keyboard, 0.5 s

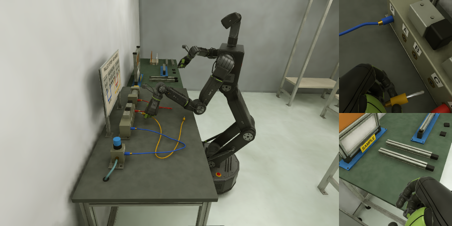R 105 526 1768, -51 80 -33, -21 25 94, 14, tips 17 27 106, 18 67 108, 7 43 74, -10 40 66, -22 39 60. L -136 661 1126, -43 80 42, 7 -44 90, 3, tips 18 -34 106, 19 -58 108, 6 -46 62, -10 -43 56, -22 -41 51. Base. Camera 1540, 2 49 87, 100 -4 0

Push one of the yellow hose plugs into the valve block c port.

L> a17 f5 s1 i1 q6 l9 x3
